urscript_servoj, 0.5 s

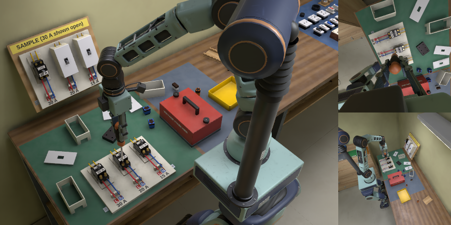R joints -31 13 16 114 -5 54 -37, 322 292 1023, 0 0 -100, 100 -7 0, 32. Torso joints 365. Base. Camera -399 664 1920, 55 -44 -71, -62 -79 1
servoj([-0.5339, 0.2270, 0.2860, 1.9897, -0.0812, 0.9358, -0.6396])
rq_move(196)
set_torso([0.365])
set_base([0.000, 0.000, 0.0000])

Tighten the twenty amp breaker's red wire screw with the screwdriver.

servoj([-0.3786, 0.2574, 0.4629, 1.9701, -0.1465, 0.9482, -1.7587])
rq_move(255)
